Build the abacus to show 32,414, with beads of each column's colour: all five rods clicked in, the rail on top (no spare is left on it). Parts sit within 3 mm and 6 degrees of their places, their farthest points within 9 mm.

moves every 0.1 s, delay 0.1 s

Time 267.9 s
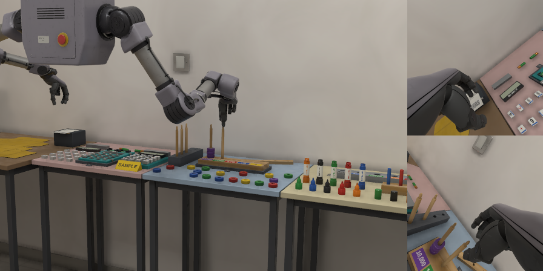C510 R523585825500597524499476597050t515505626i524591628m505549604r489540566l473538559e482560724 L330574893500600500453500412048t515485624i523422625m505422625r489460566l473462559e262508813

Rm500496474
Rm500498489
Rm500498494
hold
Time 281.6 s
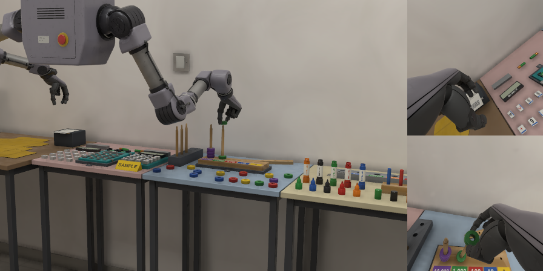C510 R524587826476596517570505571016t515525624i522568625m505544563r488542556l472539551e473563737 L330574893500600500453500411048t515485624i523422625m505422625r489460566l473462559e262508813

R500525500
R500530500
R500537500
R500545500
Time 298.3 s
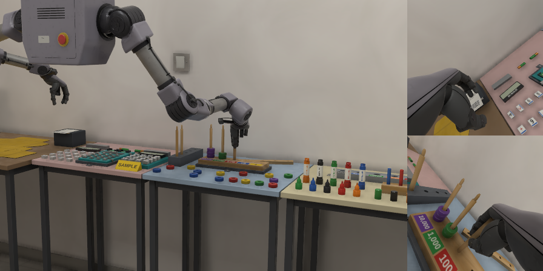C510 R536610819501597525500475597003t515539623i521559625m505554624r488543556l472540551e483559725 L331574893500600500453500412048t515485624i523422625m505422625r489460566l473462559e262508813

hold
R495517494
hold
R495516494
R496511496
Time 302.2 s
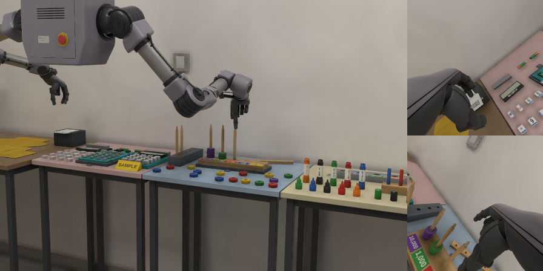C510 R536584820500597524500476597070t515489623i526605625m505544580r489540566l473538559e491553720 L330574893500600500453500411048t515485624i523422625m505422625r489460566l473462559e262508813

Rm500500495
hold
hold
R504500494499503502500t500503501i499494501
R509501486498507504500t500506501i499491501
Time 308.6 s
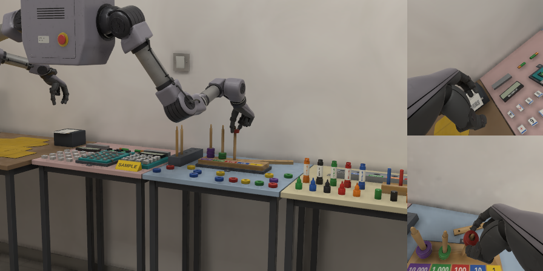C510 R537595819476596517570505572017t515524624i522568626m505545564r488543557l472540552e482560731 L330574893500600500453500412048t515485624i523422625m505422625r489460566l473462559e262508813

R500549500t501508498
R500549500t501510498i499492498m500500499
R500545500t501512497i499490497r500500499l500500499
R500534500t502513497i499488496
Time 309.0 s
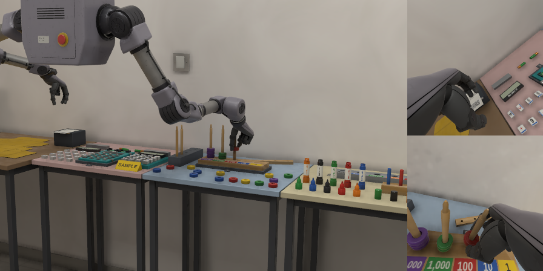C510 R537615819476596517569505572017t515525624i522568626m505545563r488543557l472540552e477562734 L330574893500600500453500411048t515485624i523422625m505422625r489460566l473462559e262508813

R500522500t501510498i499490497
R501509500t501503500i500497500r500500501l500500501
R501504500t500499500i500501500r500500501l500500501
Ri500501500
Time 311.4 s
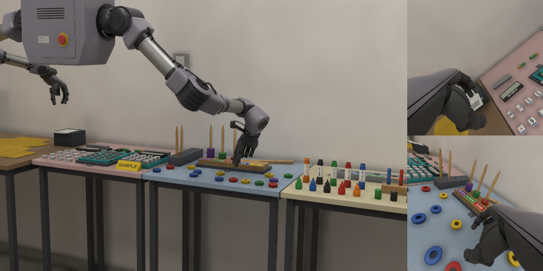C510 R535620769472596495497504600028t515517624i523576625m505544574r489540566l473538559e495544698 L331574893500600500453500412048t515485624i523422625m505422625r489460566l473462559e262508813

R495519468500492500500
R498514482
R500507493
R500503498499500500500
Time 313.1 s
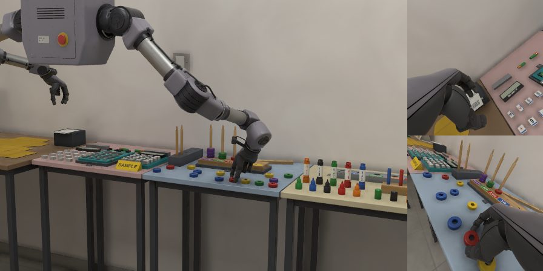C510 R533631759472596493490505599018t515524625i522569626m505543575r489540566l473538559e493546700 L330574893500600500453500411048t515485624i523422625m505422625r489460566l473462559e262508813

R500486501500501500500t502517496i499484495
R501475508500502500500t502516496m500500497r500500497l500500498
R501466518500503500500t502517496i498484495m500500497r500500497l500500498
R502463529500504500500m500500497r500500497l500500498
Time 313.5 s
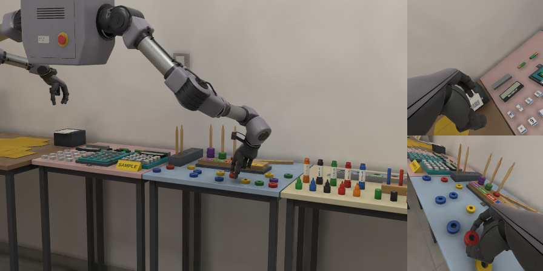C510 R533625761472596493491505599016t514525624i522568625m505543572r489540563l473538557e494543696 L330574892500600500453500412048t515485624i523422625m505422625r489460566l473462559e262508813

R502463537500504501500m500500497r500500497l500500498
R503464541500504501500
R503464542500504500500t504516496m500500497r500501497l500501498
R503465540500504500500
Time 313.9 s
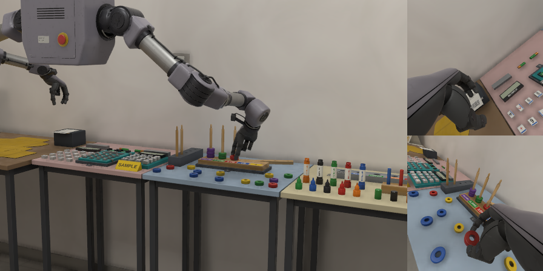C510 R535608777471596494497505600015t513525624i522568625m505544568r489540560l473538555e498541700 L330574893500600500453500411048t515485624i523422625m505422625r489460566l473462559e262508813

R503465540501503500500m500500497r500501497l500501498
R503465540501503500500
R503465541500504500500m500501497r500501499l500501498
R503468543500504500500
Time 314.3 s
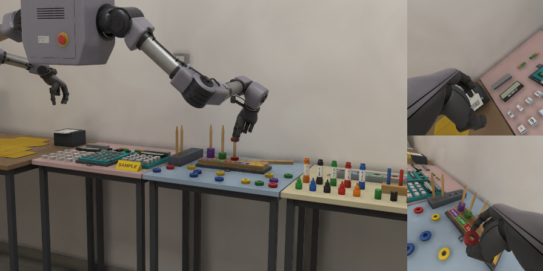C510 R536595792471596496501505600016t514525624i522568625m505544565r488541557l472539553e499543708 L330574893500600500453500411048t515485624i523422625m505422625r489460566l473462559e262508813

R503473546500503500500
R503482548500502500500
R502491545
R501498534500501500500
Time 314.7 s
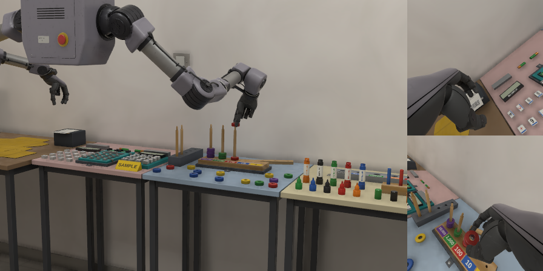C510 R537584813471596497506505600016t514525624i522568625m505545563r488542556l472540551e497547734 L330574893500600500453500411048t515485624i523422625m505422625r489460566l473462559e262509813

R501501522
R501502510
hold
hold
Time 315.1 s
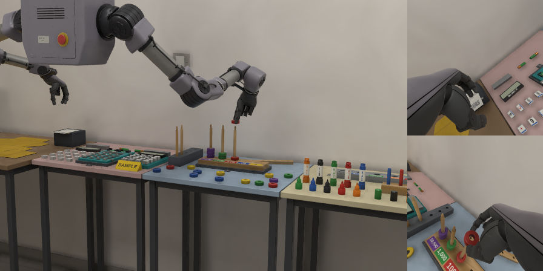C510 R537584821470595497507505600016t514525624i522568625m505545563r488542556l472540551e495547742 L330574893500600500453500411048t515485624i523422625m505422625r489460566l473462559e262508813

hold
hold
R500504498
R500509496
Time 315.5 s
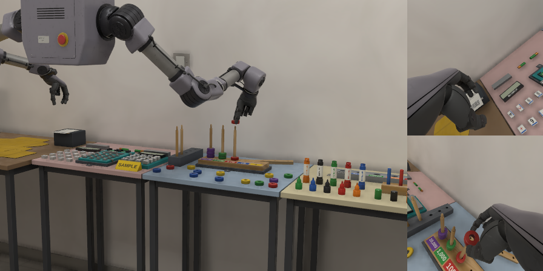C510 R537584821471596498507505600016t514525624i522568625m505545563r488542556l472540551e495547741 L330574893500600500453500411048t515485624i523422625m505422625r489460566l473462559e262508813

R500517496
R500521499
R499526500
R499529500
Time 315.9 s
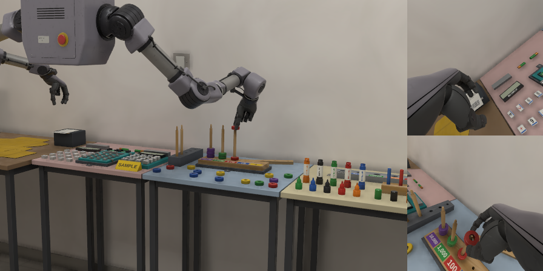C510 R537591820471596497507505600016t514525624i522568625m505545563r488542556l472540551e494548741 L330574893500600500453500411048t515485624i523422625m505422625r489460566l473462559e262508813

R500537499
R501545500
R500546500
R500543500t504516496i498483495r500501499
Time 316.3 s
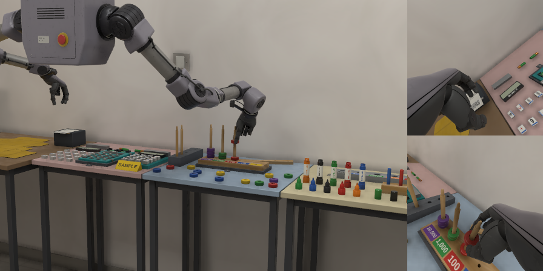C510 R537610820470595497507505600016t515525624i522568625m505545563r488542556l472540551e491550747 L330574893500600500453500411048t515485624i523422625m505422625r489460566l473462559e262508813

R500531500
R501519500t503512497i499487496
R500510500t500504499i499496499r500499500
R500504500t499500500i500501500r500499501
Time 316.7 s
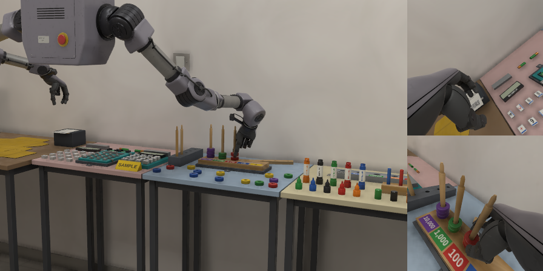C510 R537619820470595498507505600017t515524624i522568625m505545563r488543556l472540551e490548752 L330574893500600500453500411048t515485624i523422625m505422625r489460566l473462559e262508813

Rt499500500
Rt500499500i500501500
hold
Rt500498500i500502500
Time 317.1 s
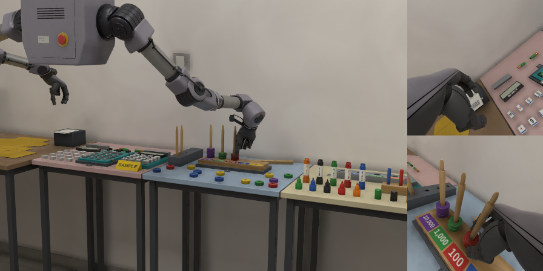C510 R537619820471596498507505600019t514523624i523570625m505545563r488542556l472540551e490548752 L330574893500600500453500411048t515485624i523422625m505422625r489460566l473462559e262508813

hold
R502499499
R506495498t500495500i500504500m500499505r500499504l500499504
R513489495500501500500m500498507r500498506l501498505
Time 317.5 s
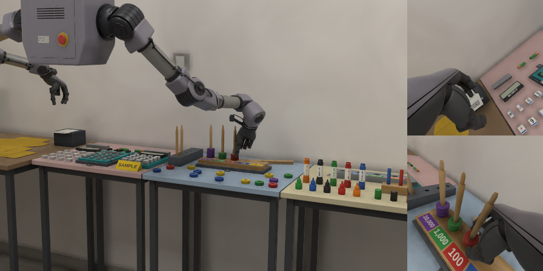C510 R538619819471596497507505600022t514521624i523573625m505544564r488542557l472540552e491548752 L330574893500600500453500411048t515485624i523422625m505422625r489460566l473462559e262508813

R521483488500505500500m500499509r500498506l501498506
R525483480500509500500t501498500m500500506r500499505l500499504
R520490472500514500500i500501500m500501504r500500504l500500503
R513498469500518500500l500500502
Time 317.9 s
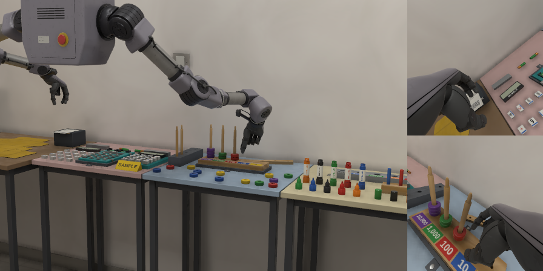C510 R547613812471596501519505598027t515517624i523575625m505543573r489540565l473538558e494548743 L331574893500600500453500412048t515485624i523422625m505422625r489460566l473462559e262508813

R509503467500520500500
R508503469500519500500m500500501
R509503469500519500500
R508503469500519500500
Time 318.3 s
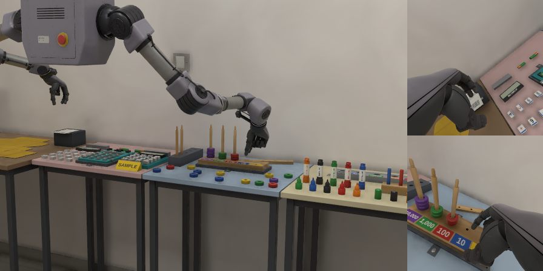C510 R551614799472596509545505589028t515517624i523576625m505544574r489540566l473538559e493552723 L331574893500600500453500412048t515485624i523422625m505422625r489460566l473462559e262508813

R508504468500520500500
R508503468501520500500
R508503469501519500500
R508503469500519500500
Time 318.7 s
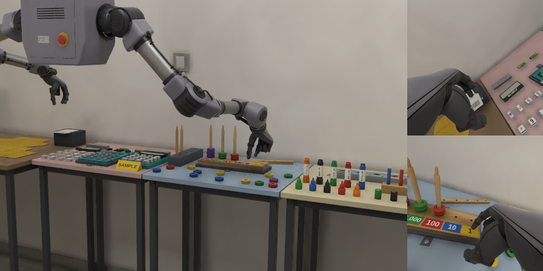C510 R554615786476596517569505573028t515517624i523576625m505544574r489540566l473538559e491551706 L330574893500600500453500412048t515485624i523422625m505422625r489460566l473462559e262508813

R508504470500519500500
R508503469500519500500
R508503469500519500500
R508503468500520500500
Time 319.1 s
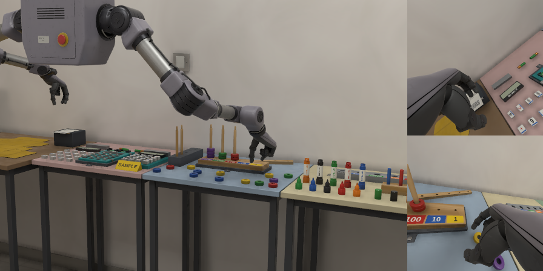C510 R558616774481596522586505552028t515517624i523576625m505544574r489540566l473538559e489548695 L330574893500600500453500412048t515485624i523422625m505422625r489460566l473462559e262508813

R508504468500520500500
R508504469500520500500
R508503470500520500500
R508504469500520500500
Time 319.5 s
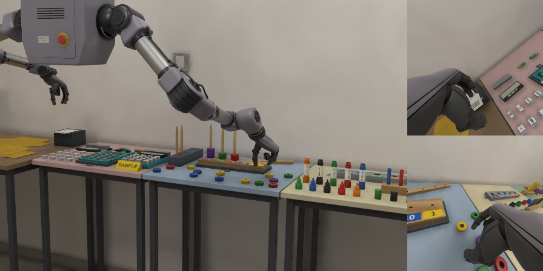C510 R561617762487596526596505529028t515517624i523576625m505544574r489540566l473538559e488545688 L330574893500600500453500412048t515485624i523422625m505422625r489460566l473462559e262508813

R508505467500519500500
R509508465500519500500
R511514464500516500500
R511519466500512500500
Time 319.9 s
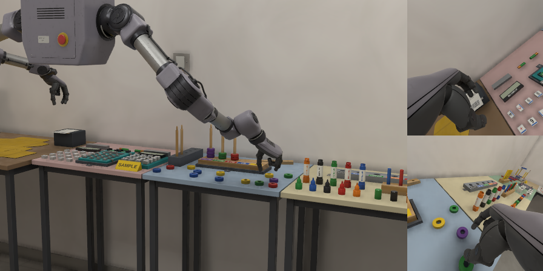C510 R566621747495596529600505500028t515517624i523576625m505544574r489540566l473538559e486542682 L330574893500600500453500412048t515485624i523422625m505422625r489460566l473462559e262508813

R509518474500507500500
R505512485
R502506494
hold
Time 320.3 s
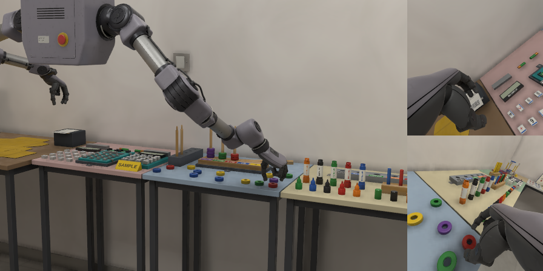C510 R568626739497596529600505494028t515517624i523576625m505544574r489540566l473538559e485544683 L330574893500600500453500411048t515485624i523422625m505422625r489460566l473462559e262508813

hold
R500500501500501500500
hold
hold
hold
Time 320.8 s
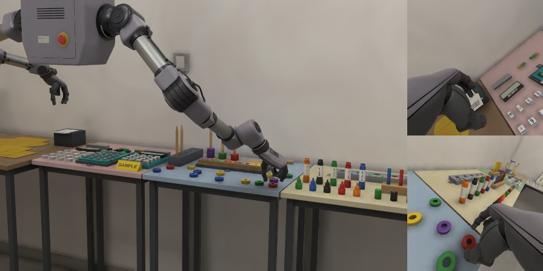C510 R568626739497596529600505493028t515517624i523576625m505544574r489540566l473538559e485544683 L330574893500600500453500411048t515485624i523422625m505422625r489460566l473462559e262508813

R500504500t500502500i500498500
R500509501t500504500i500496500
R500512502t500501500i500499500
R500511502t500503500i500497500
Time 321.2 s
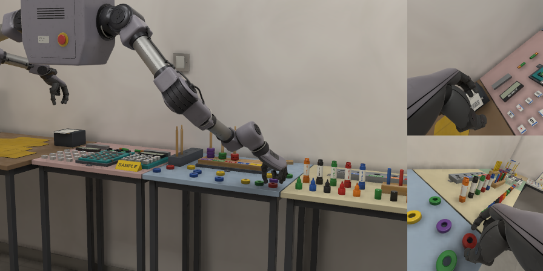C510 R568629740497596529600505493024t515519624i523573625m505544574r489540566l473538559e484547685 L330574893500600500453500411048t515485624i523422625m505422625r489460566l473462559e262508813

R500507500t500504500i500495500
Ri500495500
Rt500504500i500495500
Rt500504500i500495500
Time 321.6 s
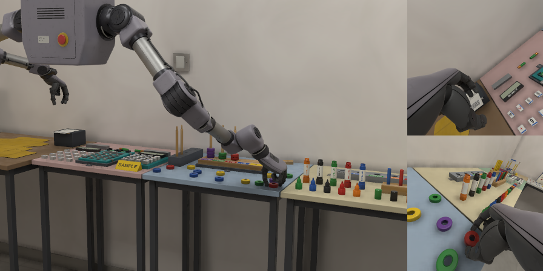C510 R568631740497596529600505493019t515522624i523570626m505544574r489540566l473538559e483548687 L331574893500600500453500412048t515485624i523422625m505422625r489460566l473462559e262508813

Rt500504499i500495499
Rt501510498i499489497m500500497r500500498l500500498
R499497500500498500500t502516496i499484495r500500497
R500489501500496500500t502517496m500500497l500500497
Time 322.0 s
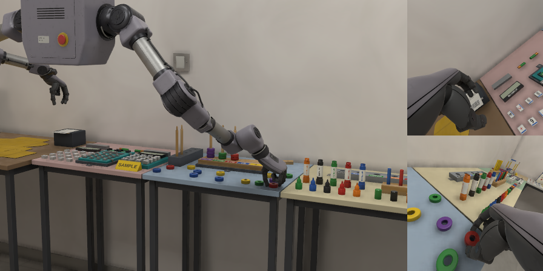C510 R568631740497596529600505494017t515524624i522567625m505544572r489540564l473538558e483548686 L330574893500600500453500411048t515485624i523422625m505422625r489460566l473462559e262508813

R499479507500492500500t502518496i499484495m500500497r500500497
R495471517500488500500m500500497r500500497l500500498
R489467529500485500500m500500497l500500498
R485468540500485500500i499483495m500500497r500500497l500500498
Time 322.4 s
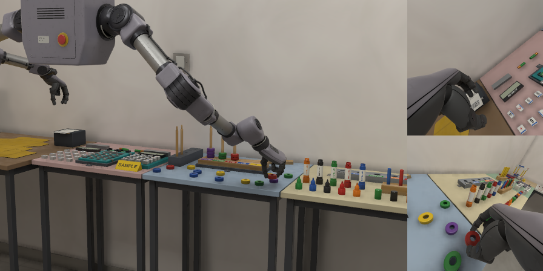C510 R566620746493596528599504509016t513525624i522567625m505544569r489540561l473538555e488539680 L331574892500600500453500412048t515485624i523422625m505422625r489460566l473462559e262508813

R483471546500485501500
R482470549500484501500t504516496m500500497r500501497l500501498
R482470548500483500500
R483470548500483500500m500500497r500501498l500501498
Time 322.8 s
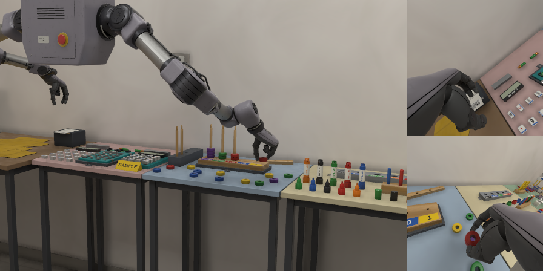C510 R558608766487596526595504531016t514525624i522567625m505544565r488541557l473539553e492538683 L330574893500600500453500411048t515485624i523422625m505422625r489460566l473462559e262508813

R483471548500484501500
R482470549500484501500
R482470548500484500500m500501499r500502499l500501499
R482470548500484500500
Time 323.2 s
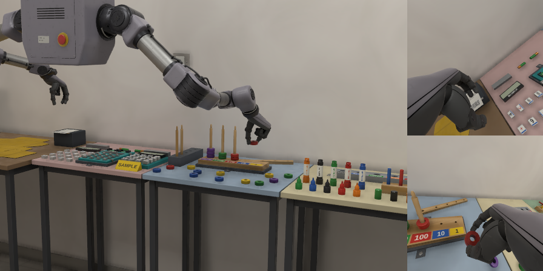C510 R551595785481596521585505552016t514525624i522567625m505544563r488542556l472539552e493543693 L330574893500600500453500411048t515485624i523422625m505422625r489460566l473462559e262508813

R482471549501484500500
R482474550501485500500
R482481549500488501500
R481488550500492501500
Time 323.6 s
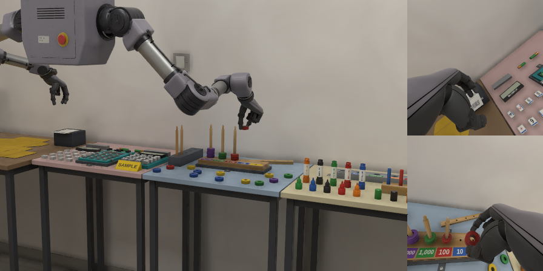C510 R543585805477596518572505569016t514525624i522567625m505545563r488543556l472540551e491552712 L331574892500600500453500411048t515485624i523422625m505422625r489460566l473462559e262509813

R483495544500495500500
R487500531
R493502515
R498501506
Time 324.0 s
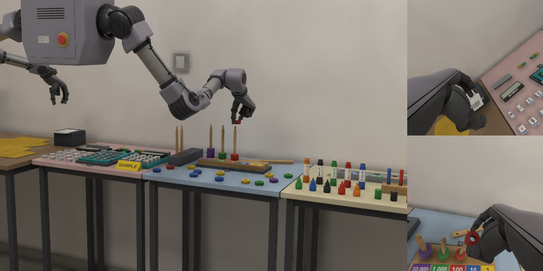C510 R538584819476596517569505572016t514525624i522567625m505545563r488543556l472540551e485557730 L330574893500600500453500411048t515485624i523422625m505422625r489460566l473462559e262508813

hold
hold
Rt504517496
hold
R500500500
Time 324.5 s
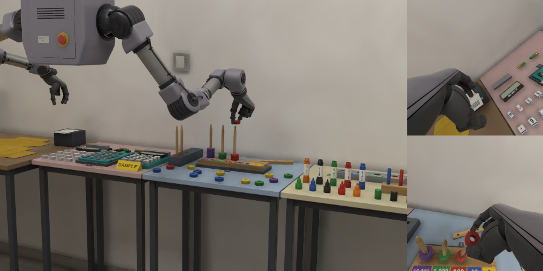C510 R538584820476596517569505572016t514525624i522567625m505545563r488543556l472540551e485558730 L330574893500600500453500411048t515485624i523422625m505422625r489460566l473462559e262508813

hold
hold
R498504500
R497509501
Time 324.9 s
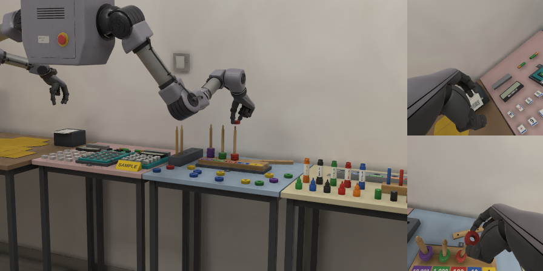C510 R537584820476596517569505572016t515525624i522567625m505545563r488543556l472540551e485558730 L331574893500600500453500411048t515485624i523422625m505422625r489460566l473462559e262508813

R497515501
R499520500
R500523499
R500526500
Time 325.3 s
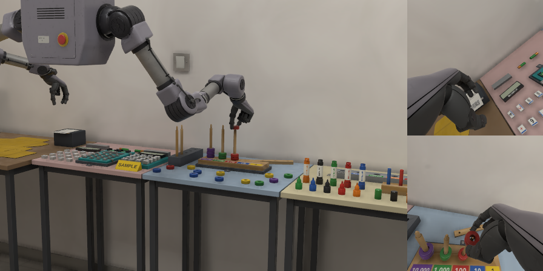C510 R537592820476596517569505572016t515525624i522567625m505545563r488543556l472540551e482560731 L330574893500600500453500411048t515485624i523422625m505422625r489460566l473462559e262508813

R500532500
R499540500
R499541500
R500537500
